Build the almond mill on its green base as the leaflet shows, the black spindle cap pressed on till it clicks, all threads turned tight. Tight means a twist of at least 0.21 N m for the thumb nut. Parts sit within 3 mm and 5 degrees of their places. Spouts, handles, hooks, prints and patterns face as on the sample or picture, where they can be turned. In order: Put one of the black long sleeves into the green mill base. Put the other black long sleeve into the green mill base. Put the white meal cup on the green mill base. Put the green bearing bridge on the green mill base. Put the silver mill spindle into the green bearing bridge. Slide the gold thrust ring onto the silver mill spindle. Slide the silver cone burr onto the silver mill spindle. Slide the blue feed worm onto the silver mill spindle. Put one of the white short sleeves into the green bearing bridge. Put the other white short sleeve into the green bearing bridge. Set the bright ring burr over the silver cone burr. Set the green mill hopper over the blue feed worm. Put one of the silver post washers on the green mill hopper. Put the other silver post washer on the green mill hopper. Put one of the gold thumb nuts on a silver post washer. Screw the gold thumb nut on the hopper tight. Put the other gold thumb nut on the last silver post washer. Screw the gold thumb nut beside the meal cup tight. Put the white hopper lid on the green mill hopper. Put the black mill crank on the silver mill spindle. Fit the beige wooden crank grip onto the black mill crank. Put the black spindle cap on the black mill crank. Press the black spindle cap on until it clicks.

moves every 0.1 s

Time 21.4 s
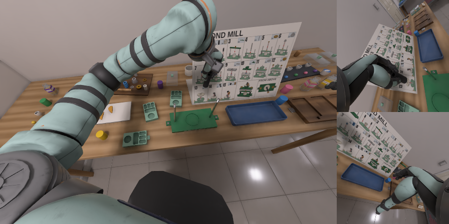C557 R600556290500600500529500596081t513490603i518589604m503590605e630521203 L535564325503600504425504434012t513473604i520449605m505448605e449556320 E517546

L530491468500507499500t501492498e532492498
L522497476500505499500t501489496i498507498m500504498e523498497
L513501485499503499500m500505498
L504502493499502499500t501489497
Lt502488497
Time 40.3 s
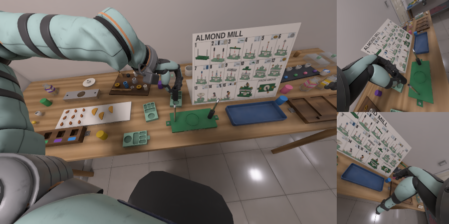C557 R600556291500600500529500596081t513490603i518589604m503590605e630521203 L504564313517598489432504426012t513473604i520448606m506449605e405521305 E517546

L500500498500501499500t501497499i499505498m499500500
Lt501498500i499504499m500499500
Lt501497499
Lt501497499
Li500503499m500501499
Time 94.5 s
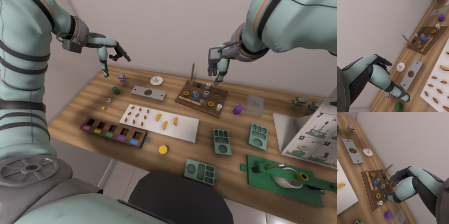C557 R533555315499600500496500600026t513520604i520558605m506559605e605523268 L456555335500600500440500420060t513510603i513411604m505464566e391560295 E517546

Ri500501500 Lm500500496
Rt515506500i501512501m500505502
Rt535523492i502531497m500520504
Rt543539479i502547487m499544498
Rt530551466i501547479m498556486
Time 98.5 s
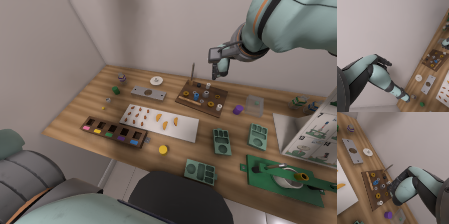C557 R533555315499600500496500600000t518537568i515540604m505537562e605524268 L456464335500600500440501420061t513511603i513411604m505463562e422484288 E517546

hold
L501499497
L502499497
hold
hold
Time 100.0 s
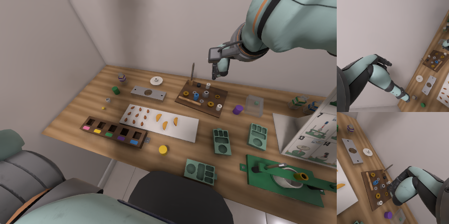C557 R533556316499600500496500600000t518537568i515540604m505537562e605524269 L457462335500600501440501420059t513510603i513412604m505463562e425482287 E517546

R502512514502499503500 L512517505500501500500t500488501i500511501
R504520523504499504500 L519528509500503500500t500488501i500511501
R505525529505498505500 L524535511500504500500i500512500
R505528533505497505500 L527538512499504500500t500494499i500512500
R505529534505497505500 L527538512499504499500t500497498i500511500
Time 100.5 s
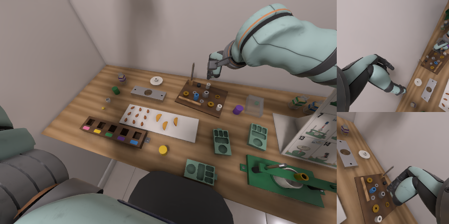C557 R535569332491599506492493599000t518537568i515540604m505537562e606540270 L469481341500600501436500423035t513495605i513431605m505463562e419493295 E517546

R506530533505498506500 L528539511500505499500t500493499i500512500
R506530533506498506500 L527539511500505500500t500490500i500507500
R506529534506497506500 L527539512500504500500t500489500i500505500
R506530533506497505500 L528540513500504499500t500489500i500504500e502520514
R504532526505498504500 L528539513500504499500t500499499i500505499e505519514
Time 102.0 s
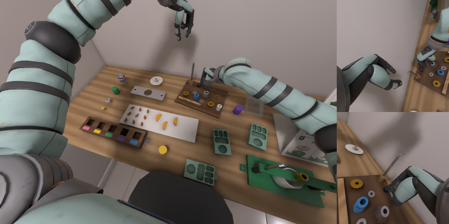C557 R538597355477596516488480597000t518537568i515540604m505537562e601567270 L515550365500600499419499441013t512479605i513443605m506464562e433529318 E517546

L526539512501504500500
L525537511500504499500
L523534511501503499500
L518526508501503500500
L512516504
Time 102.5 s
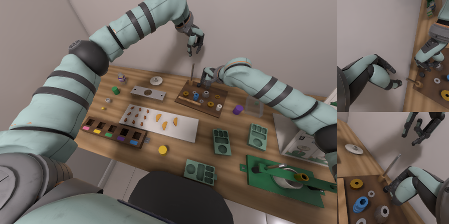C557 R538597355477596516488481597000t518537568i515540604m505537562e601567270 L527569371500600499415500447013t512479605i513443605m506464562e446540321 E517546

L505506501
hold
L499498499
hold
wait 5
L499498499
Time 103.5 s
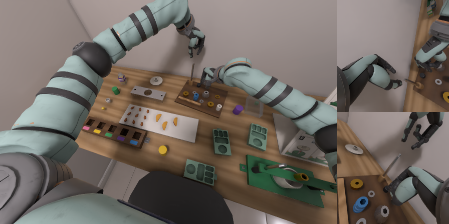C557 R538597355477596516488480597000t518537568i515540604m505537562e601567270 L528570371500600500415500447013t512479605i513443605m506464562e447541321 E517546

L498498499
hold
hold
hold
Re501492502
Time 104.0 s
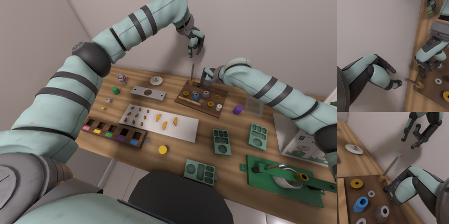C557 R538598355477596516488481597000t518537568i515540604m505537562e601567270 L528570371500600500415500447013t512479605i513443605m506464562e447541321 E517546

Re504478504
Re504470506
Re503467506
Re500467506
Re497471506 L500498499
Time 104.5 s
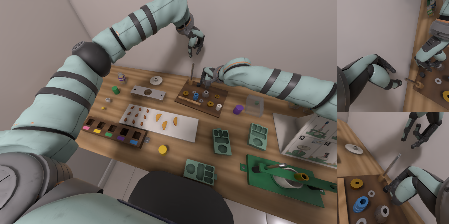C557 R538597355477596517488480597000t518537568i515540604m505537562e603552272 L528570371500600500415500447013t512479605i513443605m506464562e447541321 E517546

hold
hold
R499509498
R499520498
R499523498e495513502
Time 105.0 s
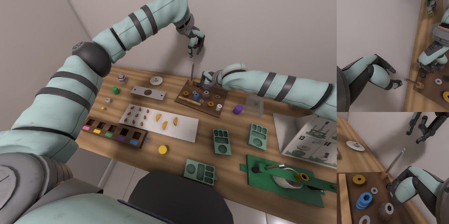C557 R538603355477596516488481597000t518537568i515540604m505537562e602551273 L528570371500600500415500447013t512479605i513443605m506464562e447541321 E517546

R500521499e495512502
R500516499
R499511498
R499507498
R500507499
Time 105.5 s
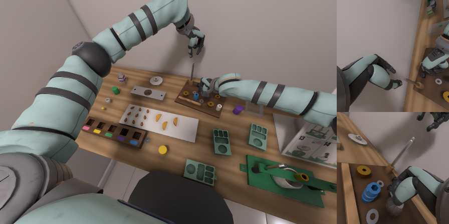C557 R538611355477596517488480597000t518537568i515539604m505537562e601556273 L528570371500600500415500447013t512479605i513443605m506464562e447541321 E517546

hold
hold
R500502499
Ri500502501
R500503499
R500505499
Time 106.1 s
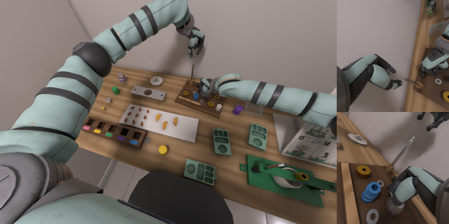C557 R538611355477596517488480597000t518537568i515539604m505537562e601557273 L528570372500600500415500447013t512479605i513443605m506464562e447542321 E517546

R500508499
R500511499
R500512499i499503501
R500513499
R500514499
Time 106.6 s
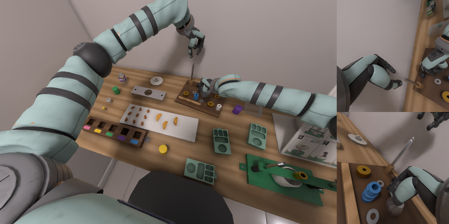C557 R538612356477596518488479597000t518537568i515539604m505537562e601558274 L528570372500600500415500447013t512479605i513443605m506464562e448542322 E517546

R500514499498500499500
Ri499504501
hold
hold
R500514499i499503501 L500508501500501500500
L500517501
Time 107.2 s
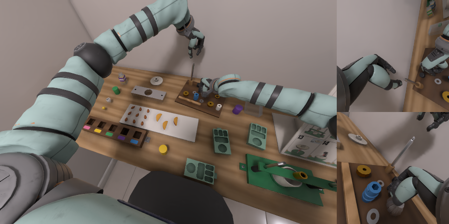C557 R538612356477596518488479597000t518537568i515539604m505537562e601557274 L528571372500600500415500447013t512479605i513443605m506464562e448543322 E517546

L500523501
R500515499i499504501 L500525501
L500525501
L500522501t501496500i500503500
Ri499504501 L501516501t501494499i501505499
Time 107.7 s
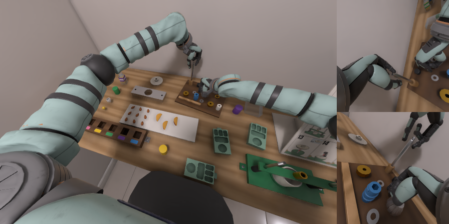C557 R538612356477596518488479597000t518537568i515539604m505537562e601557274 L528584372500600500415500447013t512478605i513443605m506464562e447550322 E517546

L500511501t502486496i502512496m500500498
L500506501t500497499i500503499m499500500
Lt501492498i501507498m500500499
Lt501488496i502511497m500500497
Lt502481492i503518492m500500497
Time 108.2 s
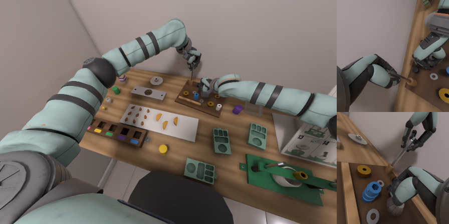C557 R538612356477596518488479597000t518537568i515538604m505537562e601557274 L528588372500600500415500447000t513470603i514451604m505464561e447552322 E517546

Lt503476488i504522489
Lt503476488i503522488m500500497
Lt503475488i504523488
Ri499505501 Lt503475487
Ri499505501 Lm500500497
Ri499505501 Li505523487
Ri499505501
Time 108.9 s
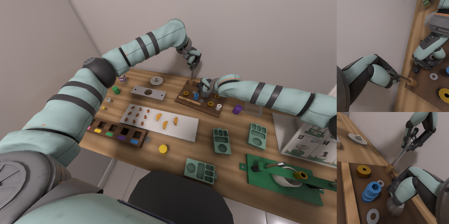C557 R538612356477596518488479597000t518537568i515539604m505537562e601557274 L528588372500600500415500447000t513468603i514452603m505463555e447552322 E517546

Ri499505501 Lm500499498
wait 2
Ri499506501 L501500502
Ri499506501 L501501503
Ri499507501 L501501503
Ri499507501
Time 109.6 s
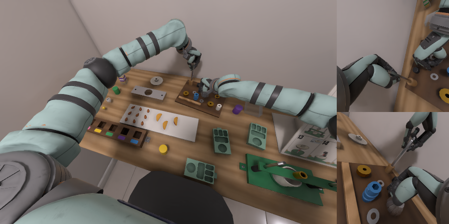C556 R538612356478596518488479597000t518537568i515539604m505537562e601558274 L528588373500600500415500447000t513469603i514453603m505462553e447552322 E517546

Ri499508501
Ri498508501
Ri498509502
Ri498509502 L501499502
Ri498510502 L501498502
Ri498510502 L501496502
Ri498511502 L500495502
Ri498511502 L501495502
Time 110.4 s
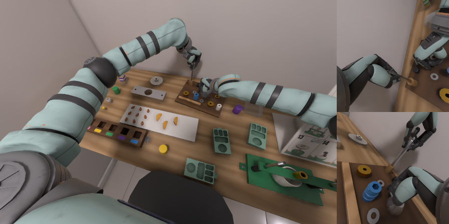C557 R538612356477596518488479597000t518537568i515540604m505537562e601557274 L528587373500600500415500447000t514469603i514453603m505462553e447552322 E517546

Ri498512502
Ri498512502
Ri498513502
Ri498513502
Ri498514502
Ri497514502
Ri497515502
Ri497515502 L500495502
Ri497515502 L498495504
Ri497515502 L497496506
L501496500
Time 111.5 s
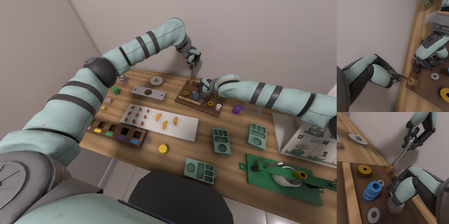C556 R538612356477596518488479597000t518537568i514541605m505537562e601558274 L528587373500600500415500447000t515469603i514453603m505462553e447552322 E517546

L504496494
L501496500
Ri497515502 L498496507
L500496502
L504496495
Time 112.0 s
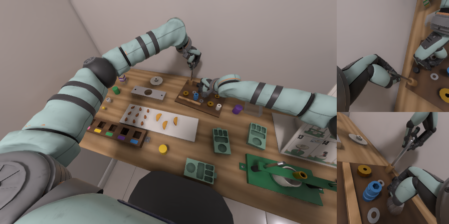C557 R538612356477596518488479597000t518537568i514540605m505537562e601557274 L528587373500600500415500447000t514469603i514453603m505462553e447552322 E517546

L501496500
L497496507
L500496502
L504496495
L501496500
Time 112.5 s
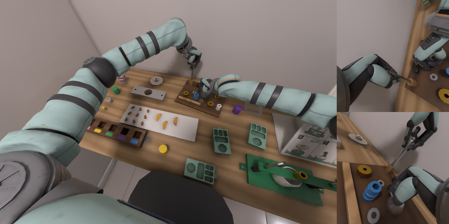C557 R538612356478596518488479597000t518537568i514540604m505537562e601557274 L528587372500600500415500447000t513469603i514453603m505462553e447552322 E517546

L497496507
L500496502
L504496494
Ri498515502 L501497500
Ri498515502 L497497507
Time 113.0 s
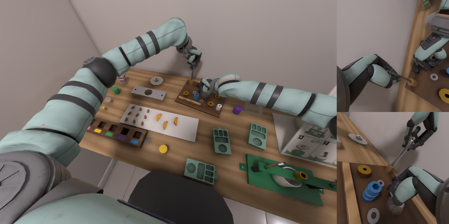C557 R538612356478596518488479597000t518537568i514540605m505537562e602557274 L528587373500600500415500447000t514469603i514453603m505462553e447552322 E517546

Ri497515502 L500496502
L504497495e500495500
Ri498515502 L501497500
Ri498515502 L497497507
Ri497515502 L500497502
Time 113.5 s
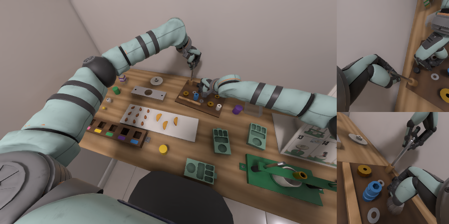C556 R538612356477596518488479597000t518537568i514541605m505537562e601558274 L528587373500600500415500447000t514469603i514453603m505462553e447551322 E517546

Ri498515502 L504497495
Ri498515502 L501497500
Ri498515502 L497496507
Ri498515502 L500496502
Ri498515502 L504497494
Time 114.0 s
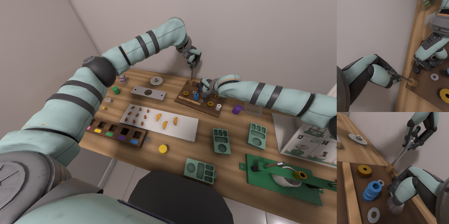C556 R538612356477596518488479597000t518537568i514541605m505537562e601558274 L528587373500600500415500447000t513469603i514453603m505462553e447551322 E517546

Ri498515502 L501497499
R500515500i497515502 L497497507
L500497502
L504497494
Ri498515502 L501497500
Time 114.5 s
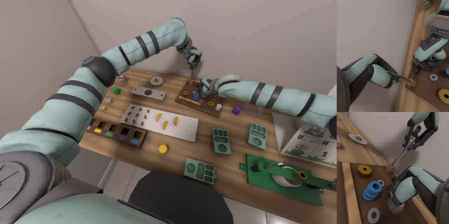C557 R538612356478596518488479597000t518537568i514540605m505537562e601558274 L528587372500600500415500447000t512469603i514453603m505462553e447551322 E517546

Ri498515502 L497497507
Ri498515502 L500497502
Ri498515502 L504497495
Ri498515502 L501497500
Ri497515502 L497497507
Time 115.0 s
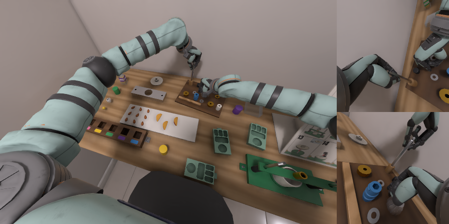C557 R538612356478596518488479597000t518537568i514540605m505537562e601557274 L528587373500600500415500447000t513469603i514453603m505462553e447551322 E517546

L500497502
L504497494
Ri498514502 L501497500
Ri498515502 L497497507
Ri498515502 L500497502
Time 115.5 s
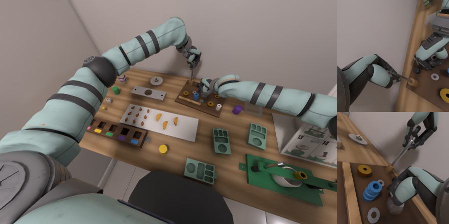C556 R538612356477596518488479597000t518537568i514541605m505537562e601558274 L528587373500600500415500447000t514469603i514453603m505462553e447551322 E517546

Ri498515502 L504497495
Ri498514502 L501497500
Ri497515502 L497497507
L500497502
L504497494
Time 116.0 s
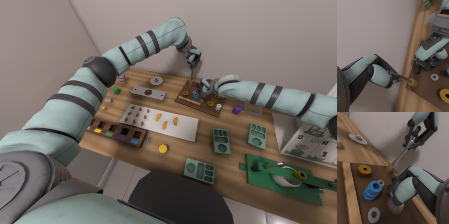C556 R538612356477596518488479597000t518537568i514541605m505537562e601558274 L528587373500600500415500447000t513469603i514453603m505462553e447551322 E517546

Ri498514502 L500497499
Ri498515502 L497497507
Ri498515502 L500497502
Ri498515502 L504497495
Ri498514502 L501497500
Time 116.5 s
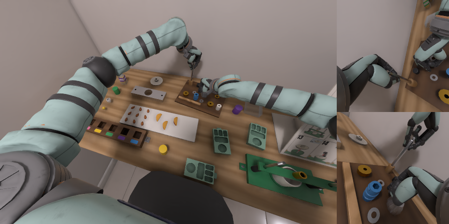C557 R538612356477596518488479597000t518537568i514540605m505537562e601558274 L528587372500600500415500447000t512469603i514453603m505462553e447551322 E517546

Ri497515502 L497497507
L500497502
L504497495
Ri498514502 L500497500t503473486i505522488
Ri498515502 L497497507
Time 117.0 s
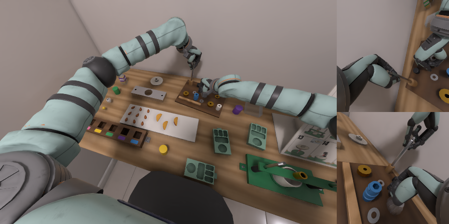C557 R538612356477596518488479597000t518537568i514541605m505537562e601557274 L528586373500600500415500447000t513469603i514453603m505462553e447551322 E517546

Ri498515502 L500497502
Ri498515502 L504497494
Ri498514502 L501497500
Ri497515502 L497497507
L500497502
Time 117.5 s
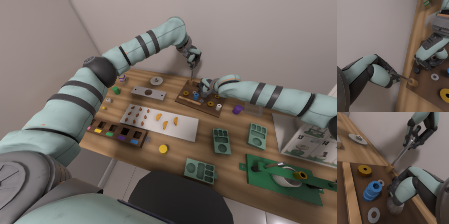C556 R538612356477596518488479597000t518537568i514541605m505537562e601558274 L528586373500600500415500447000t514469603i514453603m505462553e447551322 E517546

Ri498515502 L504497495
Ri498514502 L500497500
Ri498515502 L496497507
Ri498515502 L498497505
Ri498514502 L501497500
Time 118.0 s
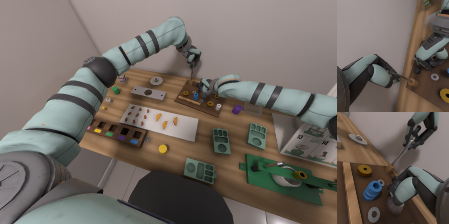C556 R538612356477596518488479597000t518537568i514541605m505537562e601558274 L528586373500600500415500447000t514469603i514452603m505462553e447551322 E517546

Ri498514502 L501497499
Ri497514502
hold
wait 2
L498497504
L497497505
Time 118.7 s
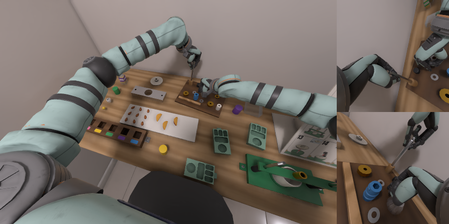C556 R538612356477596518488479597000t518537568i514541605m505537562e601558274 L528586373500600500415500447000t514469603i514452604m505462553e447551322 E517546

L501497499
Ri498514502 L504497494
Ri498514502 L500497500
Ri498515502 L497497507
Ri497515502 L500497501
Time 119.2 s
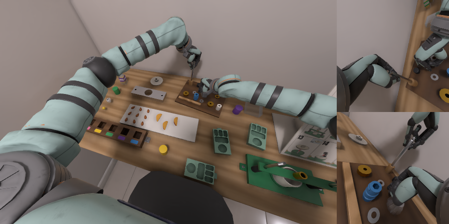C557 R538612356477596518488479597000t518537568i514541605m505537562e601558274 L528586373500600500415500447000t514468603i514452604m505462553e447551322 E517546

L503497494e500495501
L500497501
L497497507
L501497501
Ri498514502 L504497494
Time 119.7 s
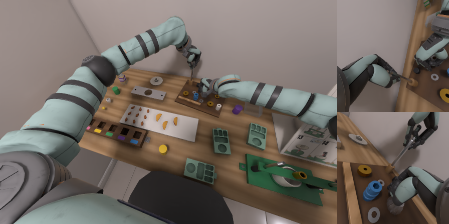C556 R538612356477596518488479597000t518537568i514541605m505537562e601558274 L528586373500600500415500447000t513468603i514452604m505462553e447551322 E517546

Ri498514502 L500497500
Ri498515502 L497497507
Ri498515502 L500497501
Ri498514502 L504497494
Ri498514502 L500498501
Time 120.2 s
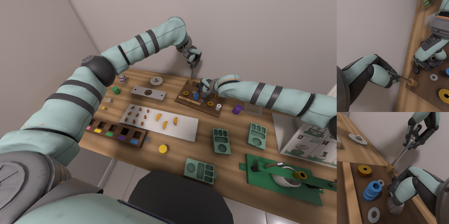C556 R538612356477596518488479597000t518537568i514541605m505537562e601558274 L528586372500600500415500447000t512468603i514452604m505462553e447551322 E517546

Ri497515502 L497497507
L500497501
Ri498514502 L504497494
Ri498514502 L500497500
Ri498514502 L497497507
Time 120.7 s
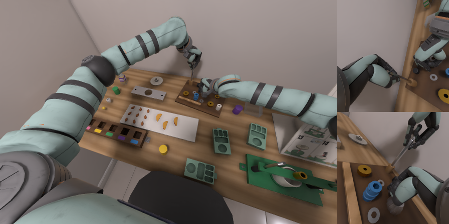C557 R538612356478596518488479597000t518537568i514541605m505537562e601558274 L528586372500600500415500447000t513468603i514452604m505462553e447551322 E517546

Ri498515502 L501497501
Ri498514502 L504497494
Ri498514502 L500497501
Ri498514502 L497497507
Ri497515502 L500497501
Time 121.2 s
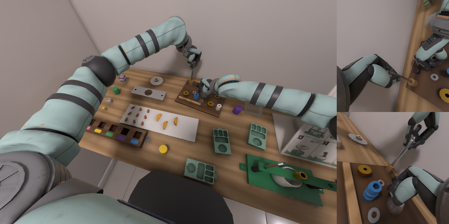C556 R538612356477596518488479597000t518537568i514541605m505537562e601558274 L528586373500600500415500447000t514468603i514452604m505462553e447551322 E517546

Ri498514502 L504497494
Ri498514502 L500497500
Ri498514502 L497497507
Ri497515502 L501497501
Ri498514502 L504497494
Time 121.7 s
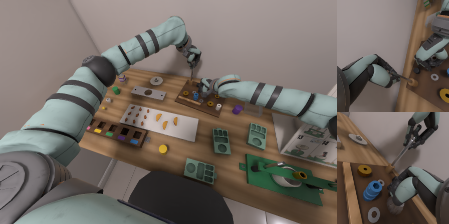C556 R538612356477596518488479597000t518537568i514541605m505537562e601558274 L528586373500600500415500447000t513468603i514452604m505462553e447551322 E517546

Ri498514502 L500497501
Ri498514502 L497497507
Ri498515502 L500497501
Ri498514502 L504497494
Ri498514502 L500497500
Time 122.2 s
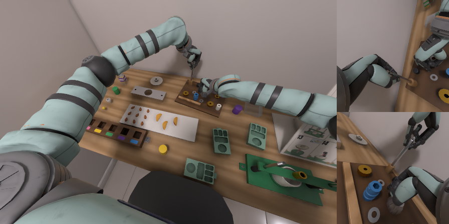C556 R538612356477596518488479597000t518537568i514541605m505537562e601558274 L528586372500600500415500447000t512468603i514452604m505462553e447551322 E517546

Ri498514502 L497497507
Ri497515502 L501497501
Ri498514502 L504497494
Ri498514502 L500497501
Ri498514502 L497497507
